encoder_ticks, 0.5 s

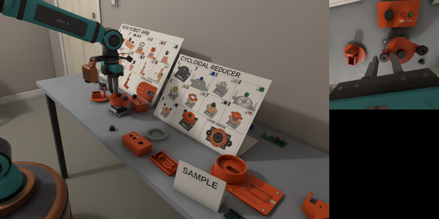R joints 33 -6 118 0 68 167, 489 -280 101, 0 0 -100, -34 -94 0, 33. Camera -304 -900 508, 81 36 -45, 43 -90 5
2425,1980,3386,2048,2827,3946,33

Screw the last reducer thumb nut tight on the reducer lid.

2425,1914,3346,2049,2929,3588,50
